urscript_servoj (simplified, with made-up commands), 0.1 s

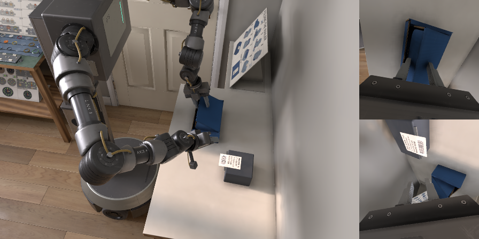R joints 60 60 -95 108 -8 -12 12, 554 -244 175, 57 58 -59, -73 2 -68, 31. L joints 89 -6 -126 95 -58 -22 100, 489 6 115, 31 -1 -95, 95 -1 31, 42. Torso joints 869. Base. Camera 542 -981 1156, -10 64 -76, 99 16 0
right: servoj([1.0487, 1.0411, -1.6600, 1.8771, -0.1407, -0.2022, 0.2104])
right: rq_move(184)
left: servoj([1.5453, -0.1119, -2.1953, 1.6516, -1.0046, -0.3827, 1.7451])
left: rq_move(157)
set_torso([0.869])
set_base([0.000, 0.000, 0.0000])

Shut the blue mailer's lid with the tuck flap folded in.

right: servoj([0.9382, 1.0589, -1.6667, 1.9062, 0.0904, -0.2878, 0.0051])
left: servoj([1.4993, -0.1163, -2.1922, 1.6699, -1.0424, -0.4969, 1.7773])
left: rq_move(120)
set_torso([0.870])
set_base([0.000, 0.000, 0.0002])
